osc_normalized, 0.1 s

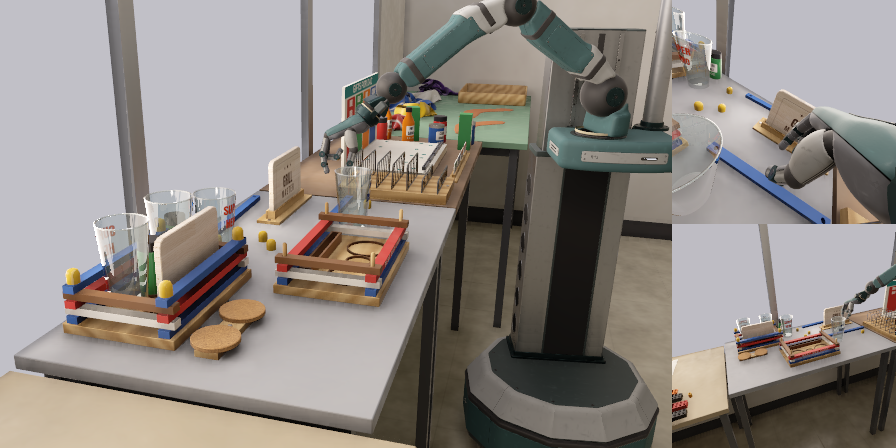R 289 -666 924, 32 -5 -95, -11 -99 2, 18, tips 15 24 124, 16 70 126, 6 44 74. Base. Camera 1846 -495 1312, -94 -10 -32, -11 99 1

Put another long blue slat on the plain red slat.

[-0.015, -0.005, -0.133, 0.005, -0.023, -0.019, 0.62, 0.000, 0.000, 0.000, 0.000, 0.000, 0.000, 0.000, 0.000, 0.000, 0.000, 0.000, 0.000]
